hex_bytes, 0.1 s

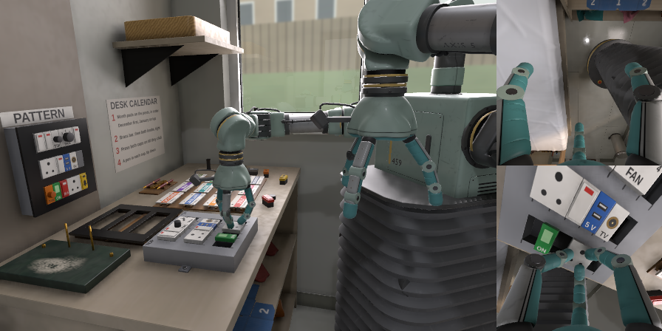R -48 334 758, -1 100 -1, 27 1 96, 21, tips 0 -19 146, 16 9 146, -16 10 146. L 194 170 471, 0 100 0, -26 0 97, 142, tips 0 82 147, 71 -41 147, -71 -41 147. Base. Camera 398, -1 24 97, 100 3 0

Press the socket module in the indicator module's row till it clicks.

8047FD803800800800DAD8008107F47EB7F17F58167F27F28057FD802800800800000800800800800800800800800800800800800
